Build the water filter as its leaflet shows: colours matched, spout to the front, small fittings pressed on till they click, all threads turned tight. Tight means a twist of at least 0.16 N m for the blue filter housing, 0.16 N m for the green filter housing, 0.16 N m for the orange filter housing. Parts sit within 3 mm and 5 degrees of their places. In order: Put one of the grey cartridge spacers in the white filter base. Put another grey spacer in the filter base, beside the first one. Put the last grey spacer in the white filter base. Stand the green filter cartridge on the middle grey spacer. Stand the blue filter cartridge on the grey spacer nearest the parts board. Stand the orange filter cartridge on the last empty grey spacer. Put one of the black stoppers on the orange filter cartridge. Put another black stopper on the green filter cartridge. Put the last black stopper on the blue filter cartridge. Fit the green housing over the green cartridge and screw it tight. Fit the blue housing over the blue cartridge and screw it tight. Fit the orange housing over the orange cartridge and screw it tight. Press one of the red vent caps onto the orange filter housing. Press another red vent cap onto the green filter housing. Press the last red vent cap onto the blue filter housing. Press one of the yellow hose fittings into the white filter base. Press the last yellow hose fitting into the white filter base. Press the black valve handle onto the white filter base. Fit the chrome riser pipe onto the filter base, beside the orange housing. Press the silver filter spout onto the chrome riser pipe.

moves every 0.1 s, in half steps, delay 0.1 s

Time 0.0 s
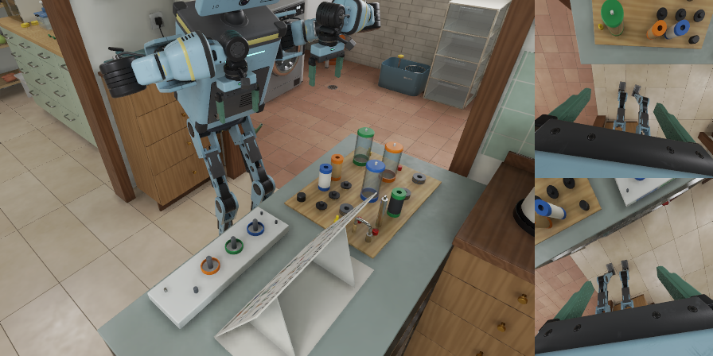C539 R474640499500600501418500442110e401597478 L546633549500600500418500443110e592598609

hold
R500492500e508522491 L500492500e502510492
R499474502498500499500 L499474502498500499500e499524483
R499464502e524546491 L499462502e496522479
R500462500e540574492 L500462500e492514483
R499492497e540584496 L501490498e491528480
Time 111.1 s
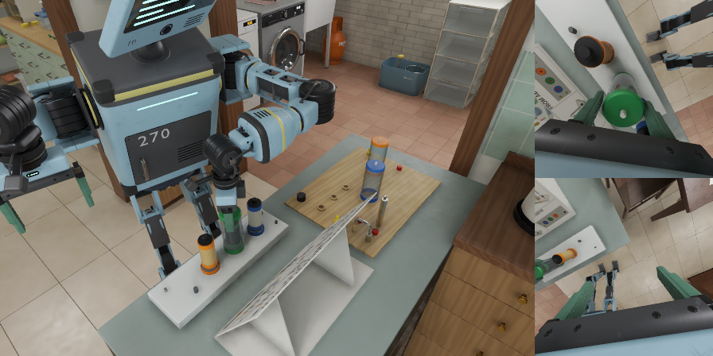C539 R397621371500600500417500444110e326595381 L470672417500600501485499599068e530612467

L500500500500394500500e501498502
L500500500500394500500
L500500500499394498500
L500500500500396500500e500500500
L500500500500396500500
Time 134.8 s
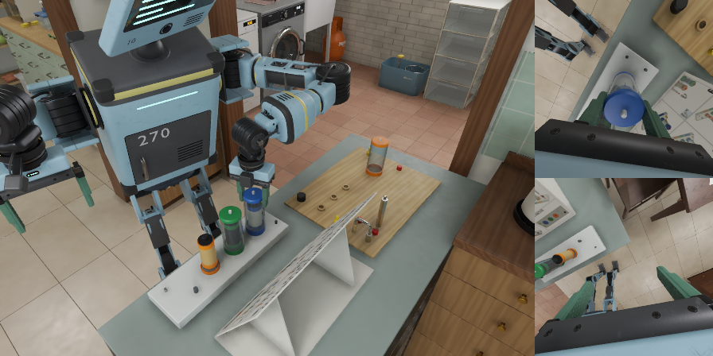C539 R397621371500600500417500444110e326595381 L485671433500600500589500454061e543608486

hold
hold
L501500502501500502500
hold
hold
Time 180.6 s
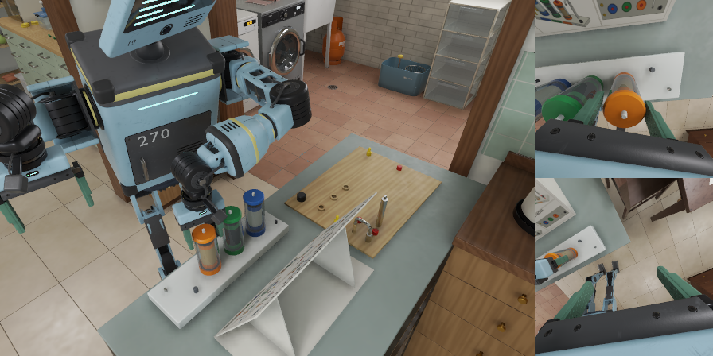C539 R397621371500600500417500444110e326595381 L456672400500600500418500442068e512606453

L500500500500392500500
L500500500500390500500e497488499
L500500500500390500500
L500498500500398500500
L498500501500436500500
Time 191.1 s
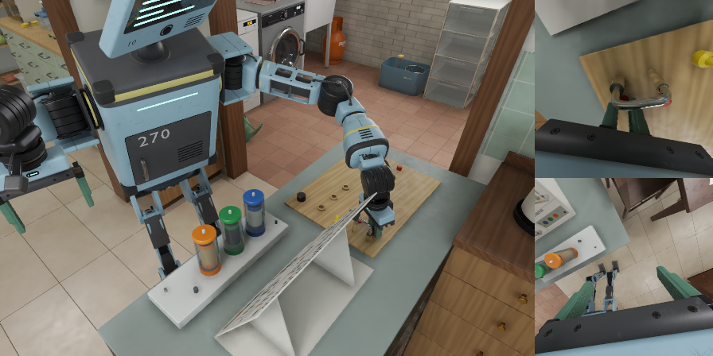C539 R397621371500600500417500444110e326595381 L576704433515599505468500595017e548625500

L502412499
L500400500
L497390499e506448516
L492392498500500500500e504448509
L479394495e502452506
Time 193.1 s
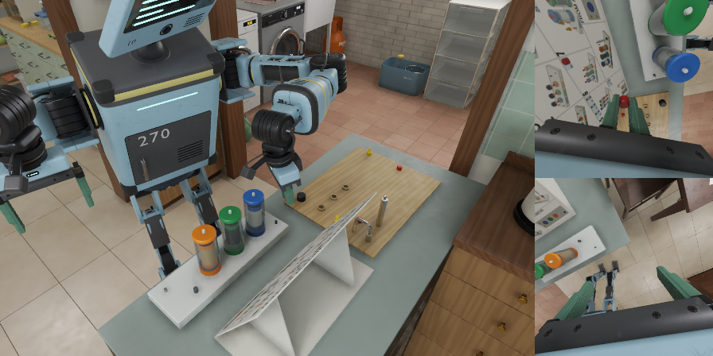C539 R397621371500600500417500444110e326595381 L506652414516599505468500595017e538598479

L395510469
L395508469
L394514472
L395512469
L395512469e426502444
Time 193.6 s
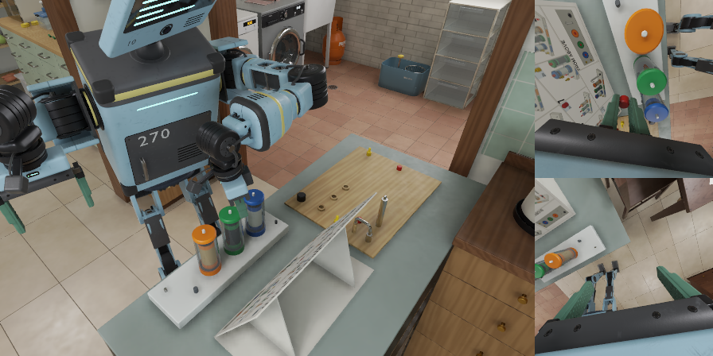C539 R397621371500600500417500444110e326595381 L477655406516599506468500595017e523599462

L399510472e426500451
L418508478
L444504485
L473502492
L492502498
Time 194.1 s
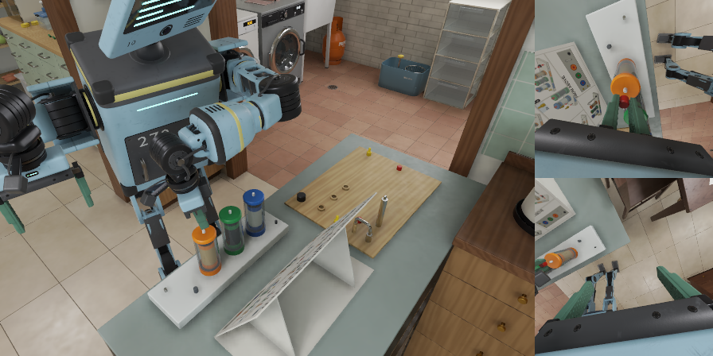C539 R397621371500600500417500444110e326595381 L456657400516599506468500595017e505600450

hold
hold
L500512500
L501524502
L501530502
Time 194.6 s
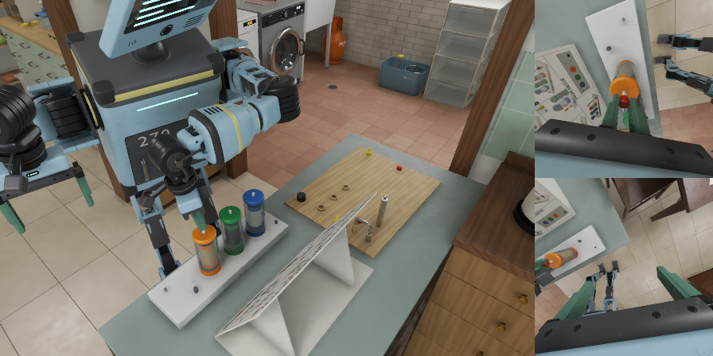C539 R397621371500600500417500444110e326595381 L455659400516599506468500595017e504601449

L502528499
L502528499
L500530500
L500534500
L500542500
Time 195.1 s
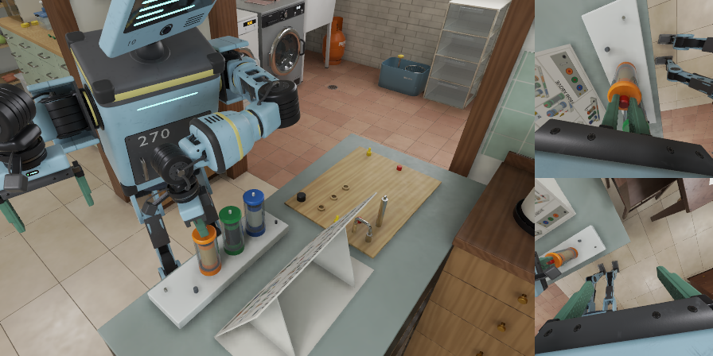C539 R397621371500600500417500444110e326595381 L456664400516599505468500595017e504604449

hold
L501538502
hold
hold
L501518502e503502501
L500500500e501492502
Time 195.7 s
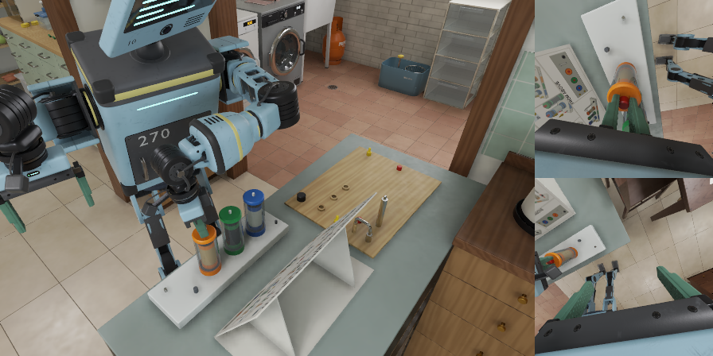C539 R397621371500600500417500444110e326596381 L455665400516599505468500595017e504605449

L500498500
L500500500500500500512
hold
hold
L500500500
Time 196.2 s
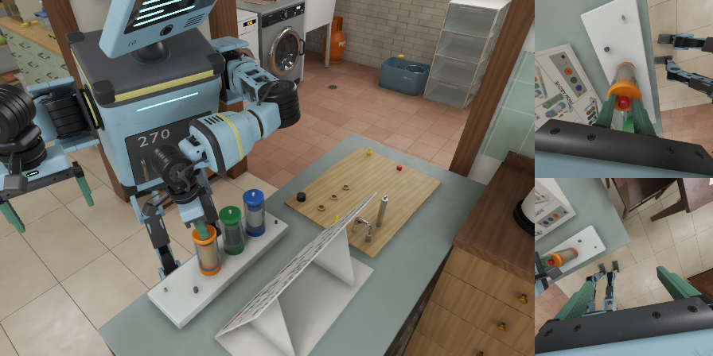C539 R397621371500600500417500444110e326595381 L455665400516599506468500595029e504604449

L501496502
L507474503
L517452508499500503511
L548450521
L577464532499500503500
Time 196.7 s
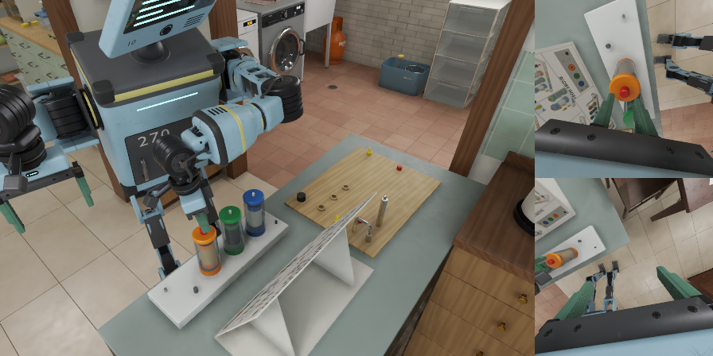C539 R397621371500600500417500444110e326595381 L458658402515599505468500595039e506602450

L596490539499500506500e585492558
L600510541
L598524542499500503500
L597528541499500503500
L597530541501500504500
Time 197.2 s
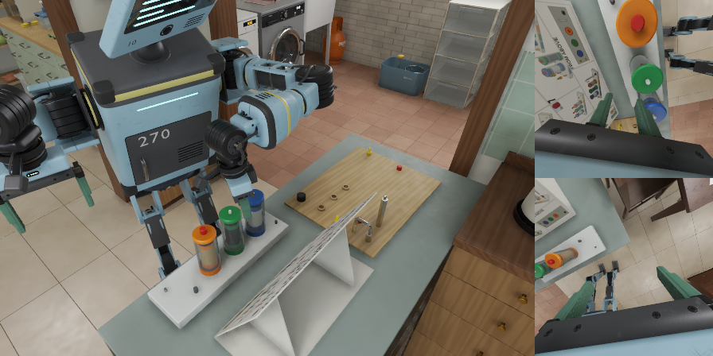C539 R397621371500600500417500444110e326595381 L484658412512599504468500595040e527601466

L597530541501500504500e560514578
L597530541498500504500
L597530541498500504500
L598532542
L597528541499500503500
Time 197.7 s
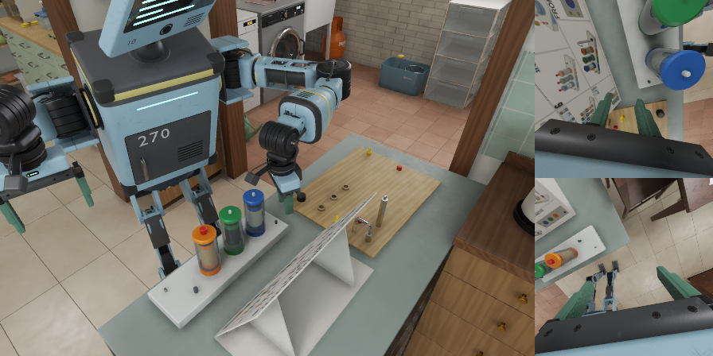C539 R397621371500600500417500444110e326595381 L510666423508600503468500595040e543606487

L596530539498500504500
L597530541498500504500e524512571
L597530541499500503500e519508567
L597528541499500503500e514512563
L597526541499500503500e509512557
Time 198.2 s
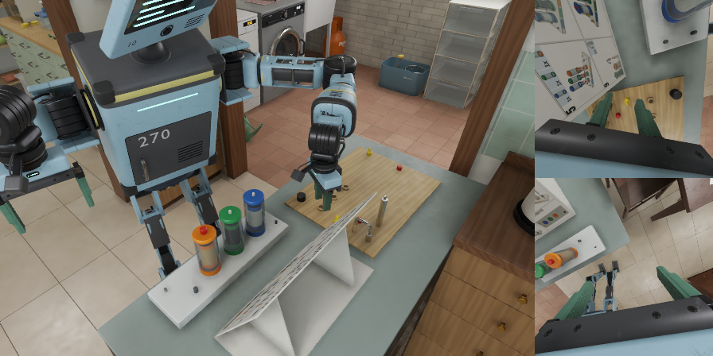C539 R397621371500600500417500444110e326596381 L536674433504600501468500595040e550611506

L597530541498498504500e506512549
L596534539498498504500
L591542538499500503500
L573562530499500503500
L553578522499500503500
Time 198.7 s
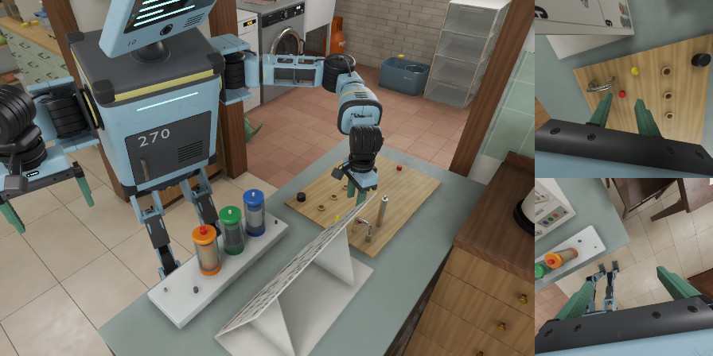C539 R397621371500600500417500444110e326595381 L561683444500600500468500595040e552615519

L528574513
L508554504
L499528498
L499510498
hold
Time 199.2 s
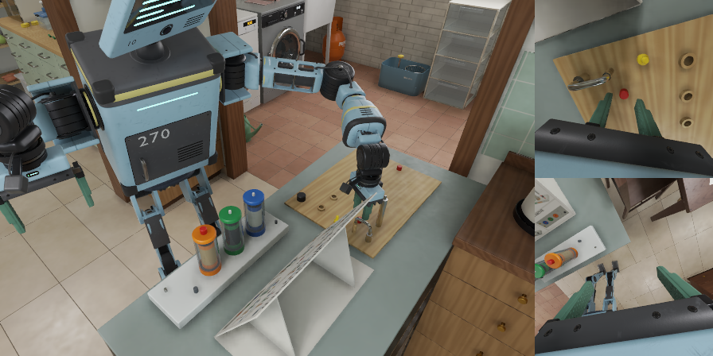C539 R397621371500600500417500444110e326595381 L567697446499600500468500595040e552621519

hold
L500516500
L500532500e498506494
L498538501
L500528500499500498500
L500518500
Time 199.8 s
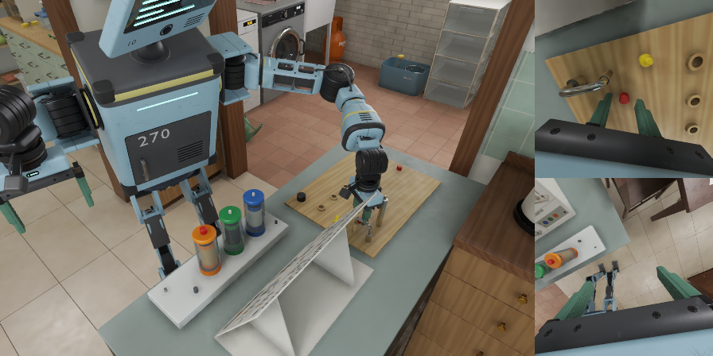C539 R397621371500600500417500444110e326595381 L567703445500600500468500595040e551623518

hold
hold
L500498500500500500468
hold
hold
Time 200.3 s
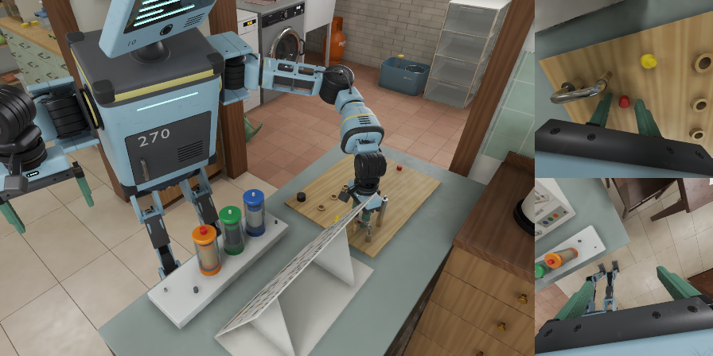C539 R397621371500600500417500444110e326595381 L567705445500600499468501595034e551624517

hold
hold
hold
L500474500
L500444500
L494418499
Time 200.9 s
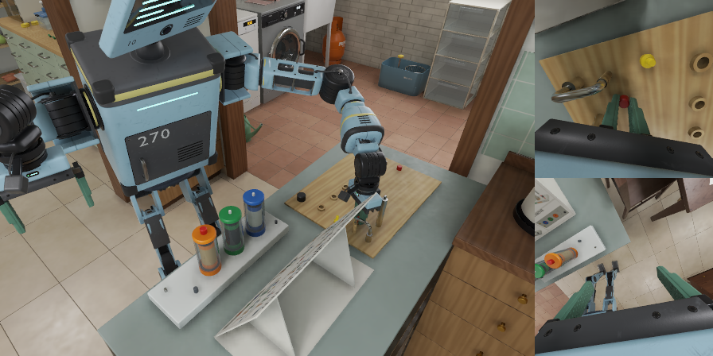C539 R397621371500600501417500444110e326595381 L567703446500600499468501595017e551623518

L485406496
L465406487e503460508
L444416482
L425434478
L413448474
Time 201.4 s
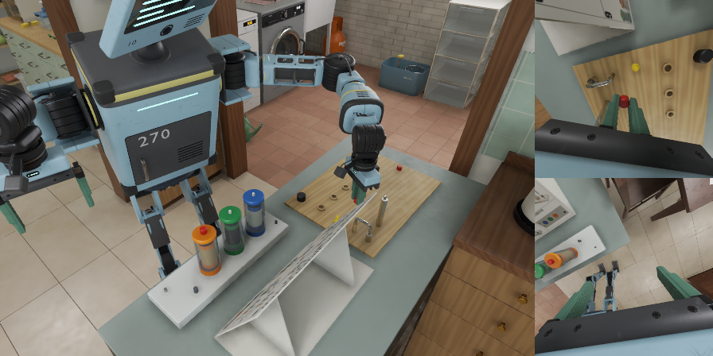C539 R397621371500600501417500444110e326596381 L560680443501600499468501595017e552614520

L406460472
L402468469e496484462
L401472468e494482456
L399474469e491484448
L401476470e489486445
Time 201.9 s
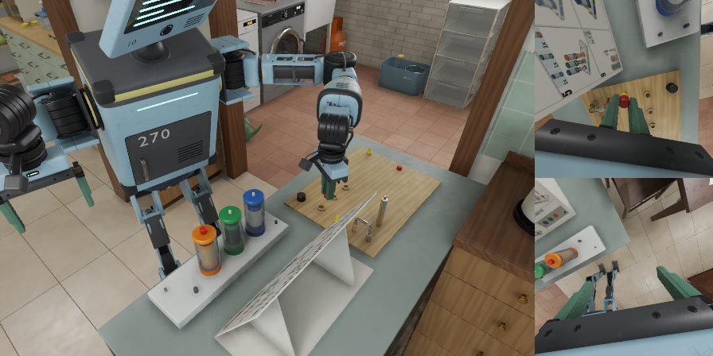C539 R397621371500600500417500444110e326595381 L535669436501600500468501595017e551609512

L402474469e486486440
L402474469e481486436
L401474468e476484432
L401474468e472482430
L401476470e468486427
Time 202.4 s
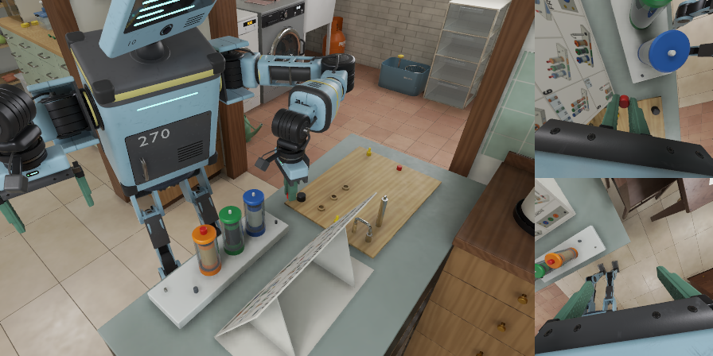C539 R397621371500600500417500444110e326595381 L508662428501600500468500595017e547605495

L402474469e462482429
L402474469e456480428
L401476468e448480426
L404486473e450492433
L431498476e460496452
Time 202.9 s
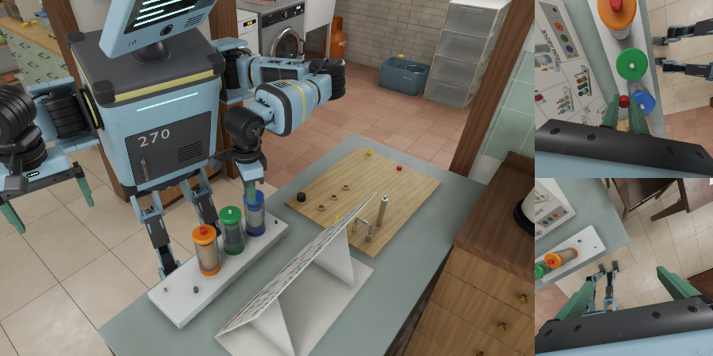C539 R397621371500600501417500444110e326596381 L481656420501600501468500595017e536601475

L461524488e478510471
L485520496
hold
hold
hold
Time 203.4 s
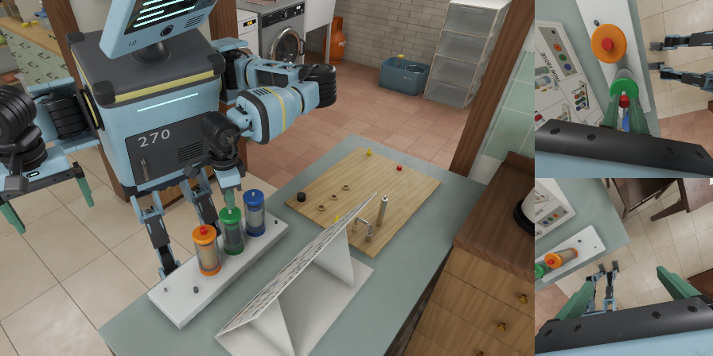C539 R397621371500600500417500444110e326596381 L471658417501600500468500595017e530601468

L500512500
L500524500499500503500
L500530500
L502528499500500500500
L500530500
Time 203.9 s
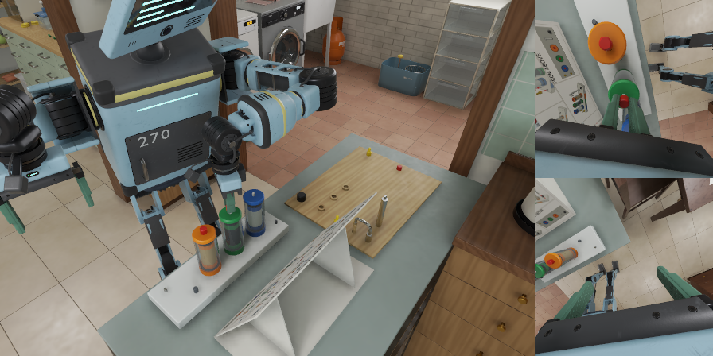C539 R397621371500600500417500444110e326596381 L471662417499600500468500595017e530604468

L500530500
L500530500
L500540500
hold
hold
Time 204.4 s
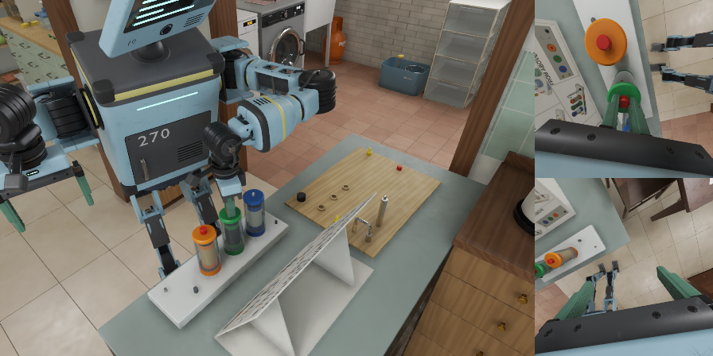C539 R397621371500600500417500444110e326595381 L471665417500600499468501595018e530606467

hold
hold
L500516500
L500500500
L500498500
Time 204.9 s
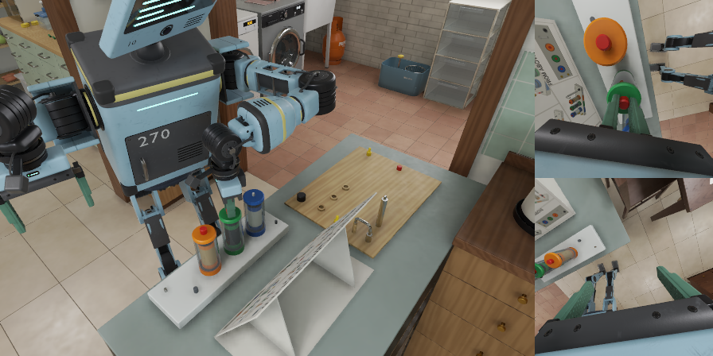C539 R397621371500600501417500444110e326596381 L471665417500600500468500595017e530606467

L500498500500500500512
hold
hold
hold
L500498500
L505476504e503480508
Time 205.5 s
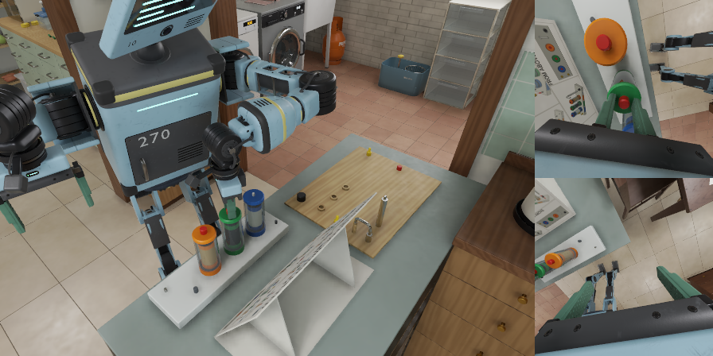C539 R397621371500600500417500444110e326596381 L471665417500600500468500595029e530606467

L517452510500500500511e510468518
L542448527e531470542
L567466546e548484564
L585486554
L590508558
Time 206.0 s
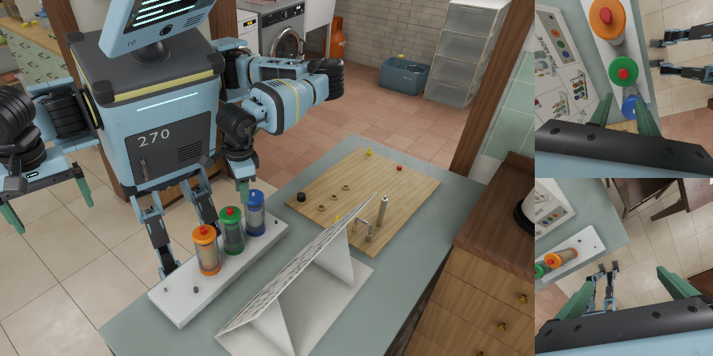C539 R397621371500600501417500444110e326596381 L481655424500600500468500595040e536600476

L588524559
L587528557
L587530557e536516596
L587530557
L587528557
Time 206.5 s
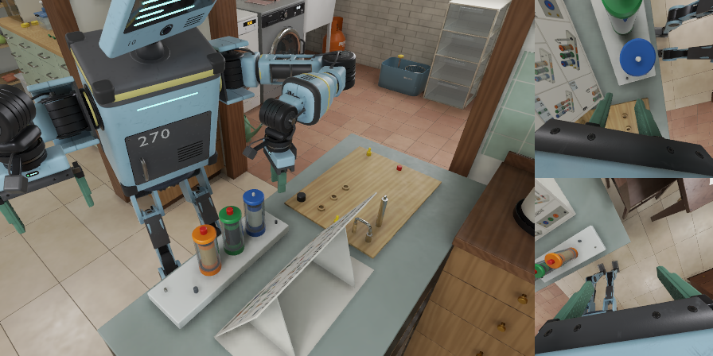C539 R397621371500600500417500444110e326595381 L505661439499600500468500595040e549605501

L587530557
L588528556
L588528556
L587528557
L587528557e493506579
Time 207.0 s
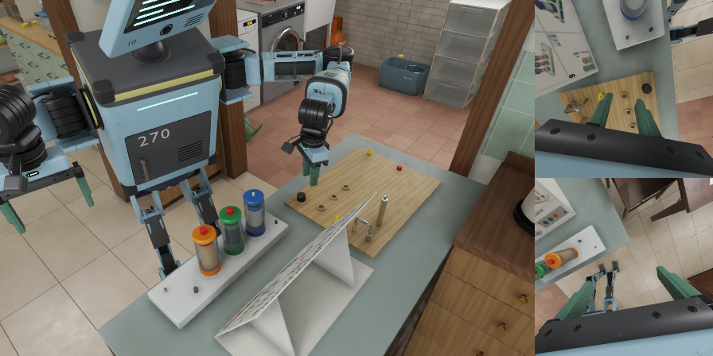C539 R397621371500600500417500444110e326595381 L529669454499600500468500595040e552610526

L587530557
L588528556
L587530557
L586528556
L586528556
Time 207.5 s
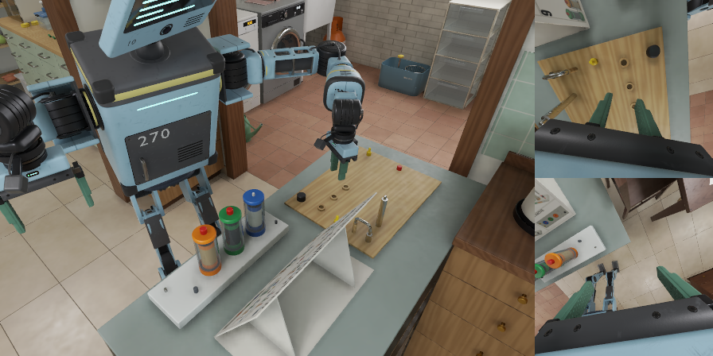C539 R397621371500600500417500444110e326595381 L552676470499600500468500595040e549613546

L588528556
L587528557
L587528557
L587528557
L587528557
